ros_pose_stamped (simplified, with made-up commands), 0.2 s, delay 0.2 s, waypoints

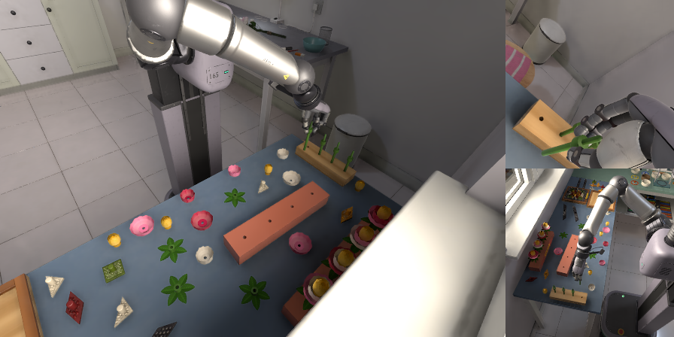R 410 106 144, 0 0 -100, 15 99 0, 10, tips 13 27 105, 20 50 105, 5 50 106, -8 34 53. Base. Camera 723 -423 549, -51 50 -70, 66 75 6
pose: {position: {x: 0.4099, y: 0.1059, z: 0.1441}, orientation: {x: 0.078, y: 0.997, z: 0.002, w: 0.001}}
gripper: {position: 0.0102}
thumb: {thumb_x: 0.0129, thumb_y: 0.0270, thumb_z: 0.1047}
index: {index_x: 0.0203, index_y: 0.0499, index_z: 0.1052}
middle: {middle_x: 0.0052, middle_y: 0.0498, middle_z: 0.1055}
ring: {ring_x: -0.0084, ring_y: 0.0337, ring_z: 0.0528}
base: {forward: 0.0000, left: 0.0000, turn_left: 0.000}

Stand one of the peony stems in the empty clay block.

pose: {position: {x: 0.4549, y: 0.0004, z: 0.1536}, orientation: {x: 0.205, y: 0.979, z: -0.001, w: -0.002}}
gripper: {position: 0.0000}
thumb: {thumb_x: 0.0130, thumb_y: 0.0299, thumb_z: 0.1046}
index: {index_x: 0.0198, index_y: 0.0479, index_z: 0.1055}
middle: {middle_x: 0.0052, middle_y: 0.0482, middle_z: 0.1048}
ring: {ring_x: -0.0084, ring_y: 0.0337, ring_z: 0.0535}
base: {forward: -0.0001, left: -0.0003, turn_left: 0.000}
